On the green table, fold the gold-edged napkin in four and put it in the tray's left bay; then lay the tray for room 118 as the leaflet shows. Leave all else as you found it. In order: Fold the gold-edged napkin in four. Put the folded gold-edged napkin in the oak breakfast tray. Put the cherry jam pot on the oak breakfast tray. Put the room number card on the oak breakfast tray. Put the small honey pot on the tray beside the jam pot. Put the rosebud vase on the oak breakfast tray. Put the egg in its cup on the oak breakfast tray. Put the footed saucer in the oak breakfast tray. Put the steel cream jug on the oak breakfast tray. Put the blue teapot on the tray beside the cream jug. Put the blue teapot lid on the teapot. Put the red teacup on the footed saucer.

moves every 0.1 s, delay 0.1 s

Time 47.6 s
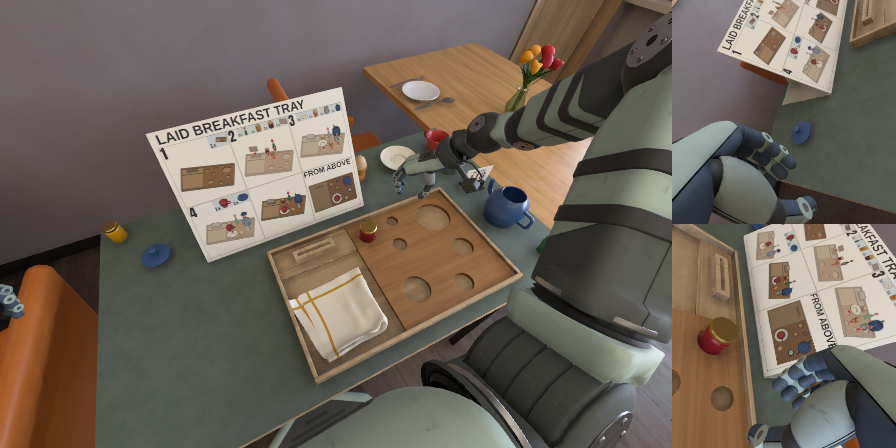C552 R546621366499600500408499538033t513516604i518561605m504562605r489562603e574525309 L386600280500600500477500403029t513481604i517440605m503440605r489440602e384558191 E474553

R537499521500517500500t500502500i500499500m500498500
R538500521500517500500t500504499i500497500m500497500
R538500521500517500500t500496501i500502501m500499501
R537500520500517499500
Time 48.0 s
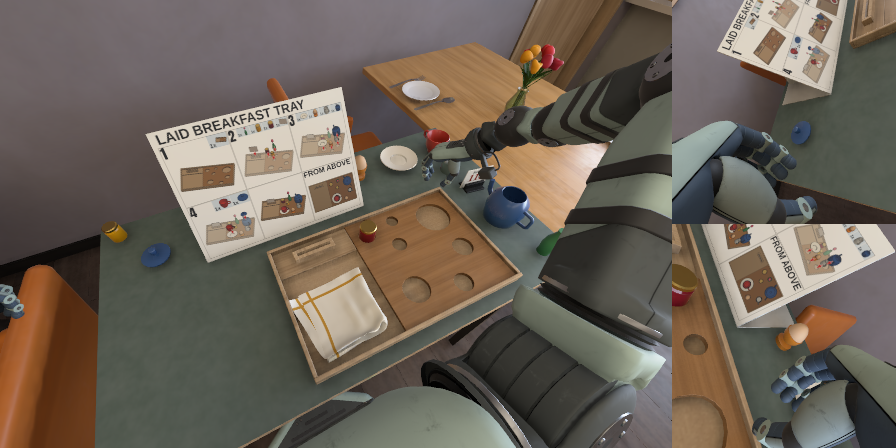C552 R562621377499600500421500561026t513521604i518559605m504560605r489561603e580528309 L386600280500600500477500403029t513481604i517440605m503440605r489440602e383558191 E474553

R537500520500518499500
R537500521501518500500 L500500499
R537501521500517500500
R537503520500517500500
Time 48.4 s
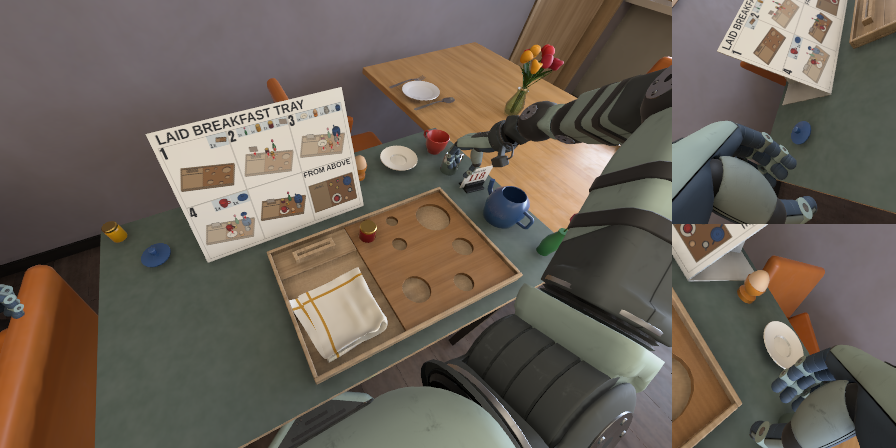C552 R578621386500600500440500580030t513518605i518561606m504560606r489561603e585533310 L386600280500600500477500403029t513481604i517440605m503440605r489440602e383558191 E474553

R535505520500516499500
R532506518500515499500
R528505515501513500500
R521504511501510500500
